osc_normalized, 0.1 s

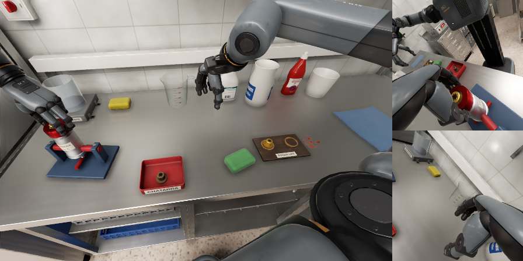R 484 -234 233, -1 0 -100, 100 8 -1, 67, tips 17 5 124, 27 88 125, 6 88 124, -16 89 121. L 591 203 185, -1 0 -100, 67 74 0, 51, tips 17 -12 124, 27 -80 125, 6 -80 125, -14 -43 56. Base. Head -24 46. Camera 124 -32 512, 64 -28 -72, -40 -92 0

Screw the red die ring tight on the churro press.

[0.000, 0.000, 0.000, 0.000, 0.000, 0.000, -0.40, 0.000, 0.000, 0.000, 0.000, 0.000, 0.000, 0.000, 0.000, 0.000, 0.000, 0.000, 0.000, 0.000, 0.000, 0.000, -0.002, 0.001, 0.043, -0.10, 0.000, 0.009, 0.000, 0.000, -0.008, 0.000, 0.000, -0.008, 0.000, 0.000, 0.000, 0.000, 0.000, 0.000, 0.000, 0.000, 0.000]
